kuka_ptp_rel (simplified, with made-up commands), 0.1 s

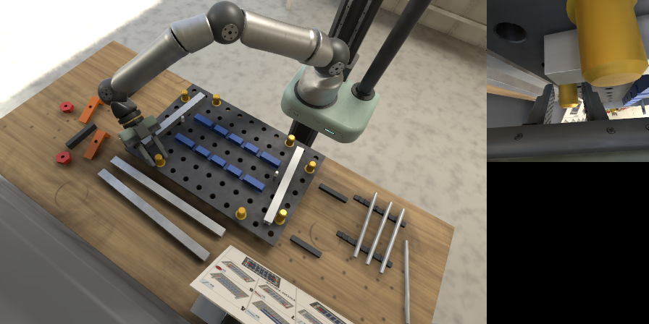R joints 46 61 8 61 37 84 53, 590 -290 60, 21 73 -65, -96 28 0, 34. Torso joints 520. Base. Camera 838 110 807, -45 -21 -87, -52 85 7

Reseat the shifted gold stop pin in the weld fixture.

PTP_REL {A1 0.23, A2 -0.44, A3 -0.08, A4 -0.67, A5 -0.06, A6 1.05, A7 0.49}
